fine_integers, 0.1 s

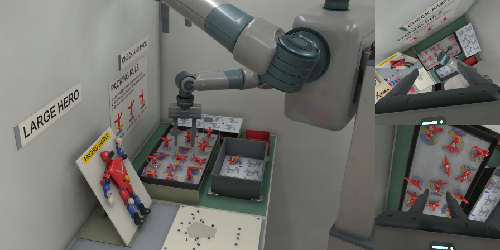R 613 -128 109, 0 0 -100, -85 -53 0, 57. L 629 -91 585, 0 0 -100, 0 -100 0, 128. Base. Camera -278 1175 907, 51 -75 -41, -82 -57 2
61346,-12784,10935,27445,-15272,14,5698,62903,-9114,58532,-31403,-19,28,12800,0,0,0

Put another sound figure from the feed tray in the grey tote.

61368,-12712,8582,27465,-15278,38,5698,62902,-9112,58537,-31398,-20,32,12800,0,-2,2
